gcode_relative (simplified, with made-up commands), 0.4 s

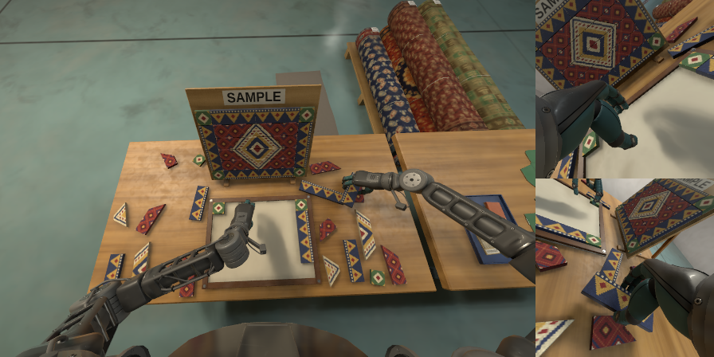R 443 -353 861, 1 2 -100, 47 88 3, 45, tips 15 16 124, 24 76 125, 7 76 125, -10 42 56. L 329 70 861, 6 -1 -100, -100 8 -6, 54, tips 15 -12 125, 24 -81 125, 6 -81 125, -10 -40 66. Base. Head 0 69. Camera 216 0 1567, 36 0 -93, 0 -100 0

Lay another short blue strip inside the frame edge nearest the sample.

T1 G91 G1 X-14.4 Y65.8 Z0.4 A1.1 B-0.5 C-12.5 S29.7
T2 G91 G1 X17.7 Y56.9 Z-0.5 A0.0 B1.0 C22.2 S54.1
